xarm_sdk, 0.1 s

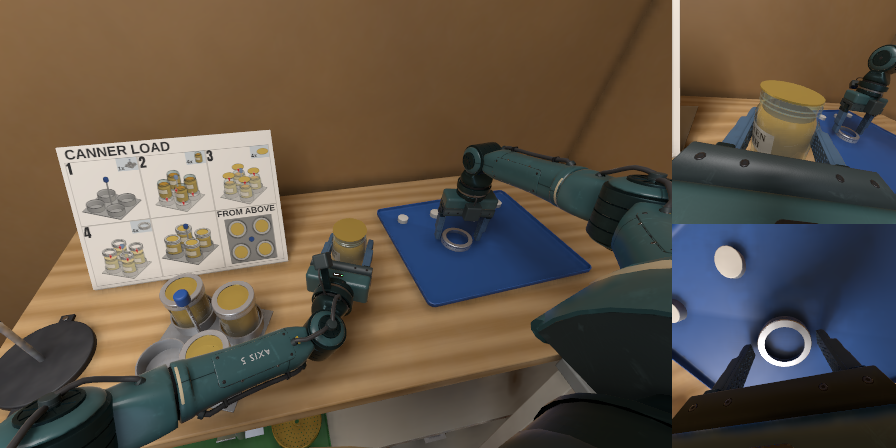R 472 -571 28, -1 0 -100, -51 -86 1, 86. L 491 -273 112, 75 -67 0, -67 -75 0, 67. Base. Head -27 40. Camera 105 -39 547, 68 -35 -65, -46 -89 0
right.set_servo_cartesian([472.3, -571.1, 28.3, 179.6, 0.6, -30.9])
right.set_gripper_position(666)
left.set_servo_cartesian([491.4, -273.2, 111.7, -139.4, -89.7, -82.4])
left.set_gripper_position(514)
base.move(0.0, 0.0, 0.0)
head.move(-27.4, 40.4)

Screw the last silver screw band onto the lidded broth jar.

right.set_servo_cartesian([472.5, -571.2, 20.1, 179.6, 0.4, -30.9])
left.set_servo_cartesian([491.2, -273.1, 112.5, -125.5, -89.8, -96.3])
left.set_gripper_position(438)
head.move(-27.3, 40.3)
